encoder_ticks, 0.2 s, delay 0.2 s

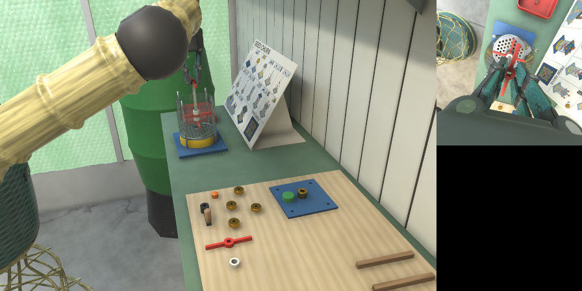R joints 117 15 84 89 -64 -91 -11, 700 131 235, 0 0 -100, 100 -10 0, 17. Torso joints 526. Base. Camera 445 -900 555, 26 84 -47, 94 -33 -6
3377,2216,2999,3062,1317,1012,1919,17,526,0,0,2048

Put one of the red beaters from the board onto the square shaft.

3373,2217,2993,3068,1313,1020,1921,0,526,0,0,2048
